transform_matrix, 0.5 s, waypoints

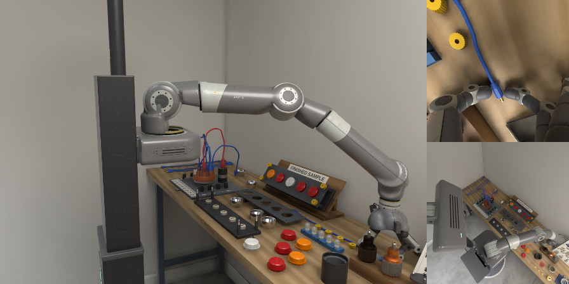R 674 -362 -4, -1 -1 -100, 92 -40 0, 21, tips 0 -23 158, 30 125 157, 0 21 160, -30 124 157. Base. Camera -199 -1056 558, 37 91 -18, 93 -38 1
matrix: 0.399 0.917 -0.005 0.674 0.917 -0.399 -0.012 -0.362 -0.013 0.000 -1.000 -0.004; gripper: 0.021; thumb: 0.000 -0.023 0.158; index: 0.030 0.125 0.157; middle: 0.000 0.021 0.160; ring: -0.030 0.124 0.157
base: 0.000 0.000 0.000

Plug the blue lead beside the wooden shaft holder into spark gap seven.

matrix: -0.104 0.995 -0.002 0.691 0.995 0.104 -0.013 -0.357 -0.013 -0.003 -1.000 -0.009; thumb: 0.000 -0.022 0.157; index: 0.030 0.124 0.158; ring: -0.030 0.124 0.158
